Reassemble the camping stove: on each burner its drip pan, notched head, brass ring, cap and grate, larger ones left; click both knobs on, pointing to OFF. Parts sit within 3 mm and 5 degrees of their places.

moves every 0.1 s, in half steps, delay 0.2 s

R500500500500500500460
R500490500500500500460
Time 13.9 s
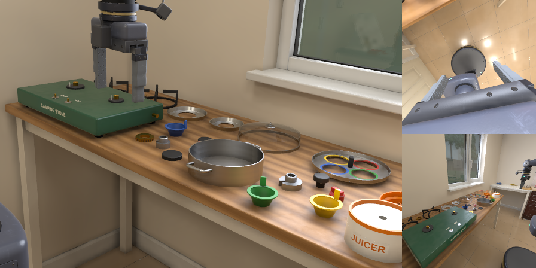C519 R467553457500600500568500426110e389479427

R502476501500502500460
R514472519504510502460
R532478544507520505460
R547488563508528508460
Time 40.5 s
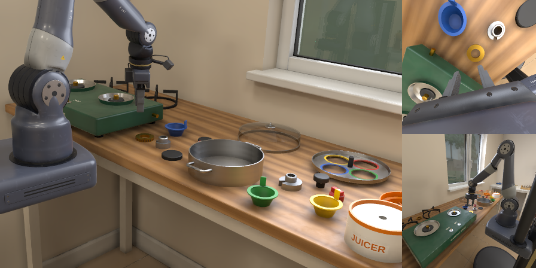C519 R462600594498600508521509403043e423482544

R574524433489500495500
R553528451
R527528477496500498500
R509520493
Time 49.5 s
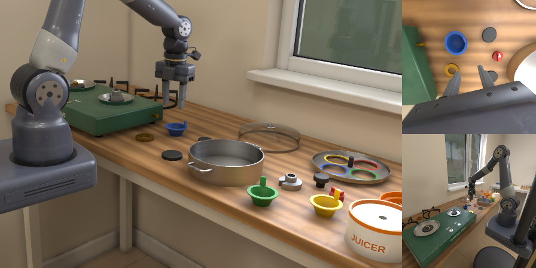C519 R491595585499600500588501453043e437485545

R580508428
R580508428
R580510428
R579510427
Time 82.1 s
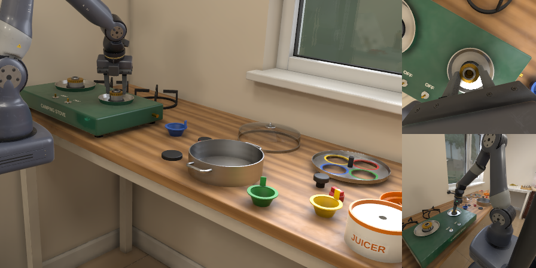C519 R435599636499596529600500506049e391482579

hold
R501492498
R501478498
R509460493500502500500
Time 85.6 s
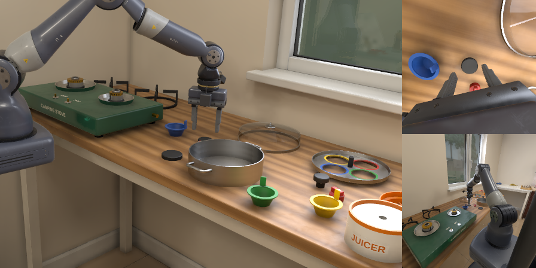C519 R512614591500600501598501480061e439512576

R501520498498500499500
R499532497
R498536499
R498530499
R498520499
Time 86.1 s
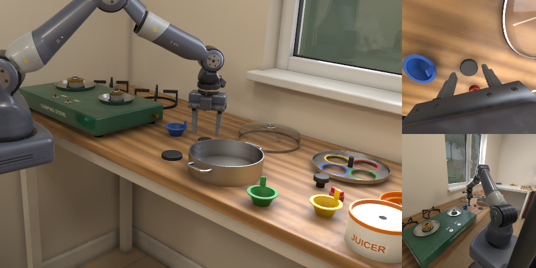C519 R512619591500600500598500480061e442515577

R498508499
hold
R498498499501500498473
hold
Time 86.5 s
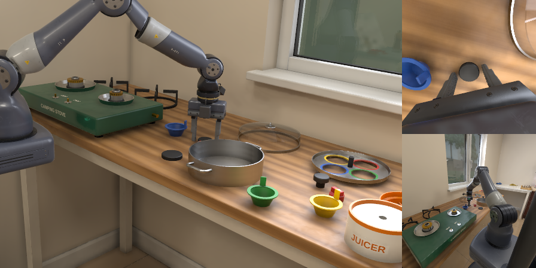C519 R512623591500600500598500480061e443517577

hold
hold
hold
hold
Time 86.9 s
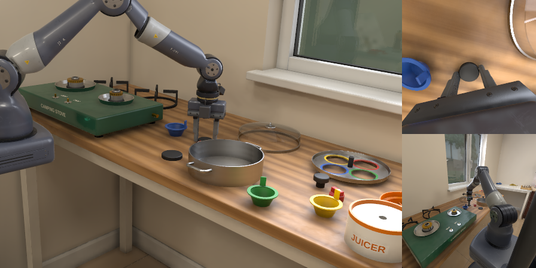C519 R512623591500600500598500480046e442516577

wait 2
R498482499
R496462500
R484436508
R465420520
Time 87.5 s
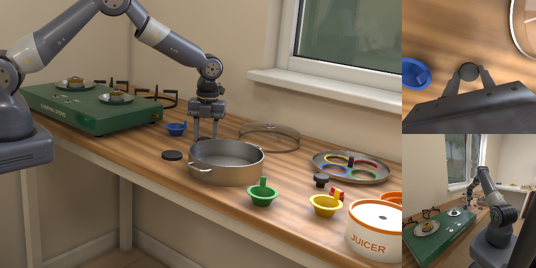C519 R512620591500600500598500480046e441514577

R445420533
R426436541
R417450548
R411458551
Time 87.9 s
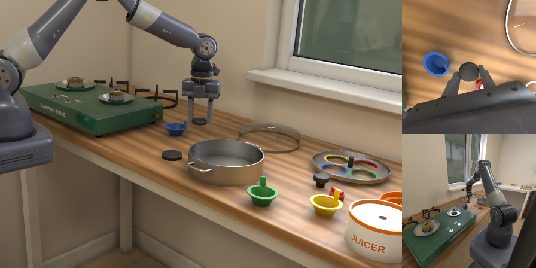C519 R505606596501600500598499480046e433505578

R411468551
R411476551
R408480554
R408480553
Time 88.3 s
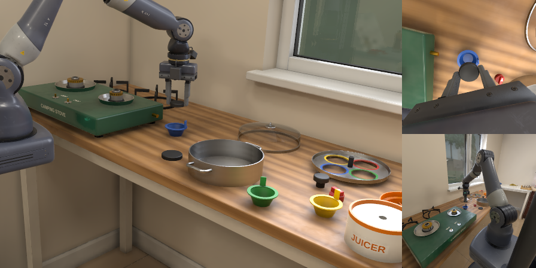C519 R484597608501600500598499480046e414492581

R408480553
R408482553
R408482554
R411482551
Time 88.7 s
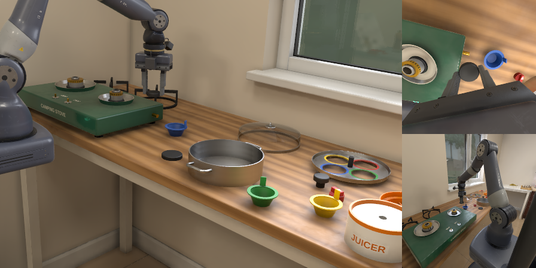C519 R463593620501600500598499480046e401486583

R416484549
R425486544
R448488530
R469492517
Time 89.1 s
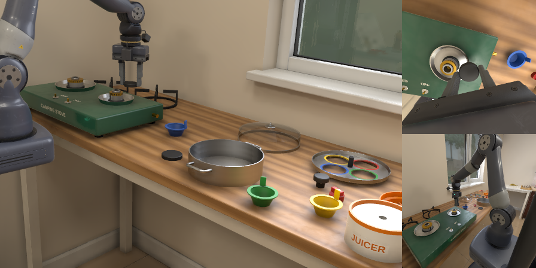C519 R444589632501600500598499480046e391483583

R486496507
hold
hold
hold
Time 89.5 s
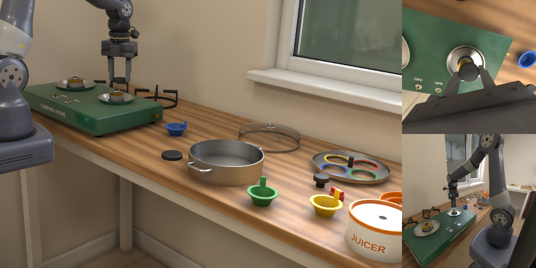C519 R438588635501600500598499480046e389483583

hold
hold
R503500499
R503500497
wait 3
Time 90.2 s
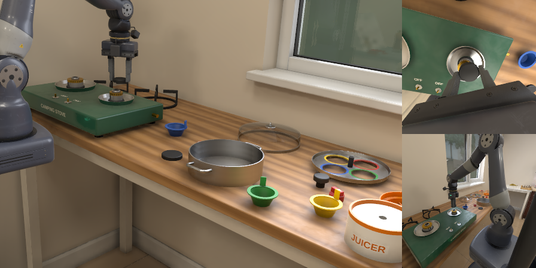C519 R439588635500600500598500480046e390483583

R493504497
R486512496
R484520497
R486528496
R493526497
